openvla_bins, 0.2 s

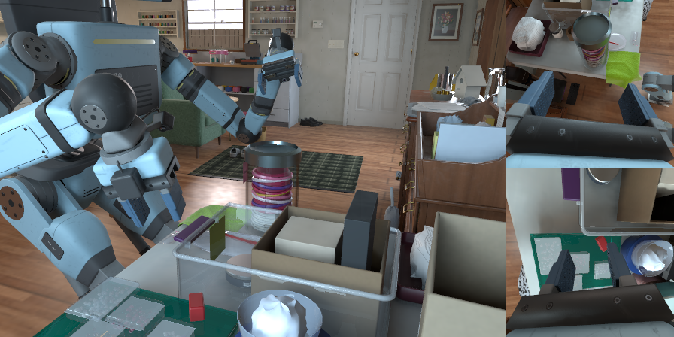R -137 61 609, 27 81 51, 96 -18 -22, 48. L 76 -239 1166, -7 78 -62, -93 16 31, 94. Camera 443, 1 -96 -29

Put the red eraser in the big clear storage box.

140 146 119 111 105 130 129 128 128 128 128 128 128 255
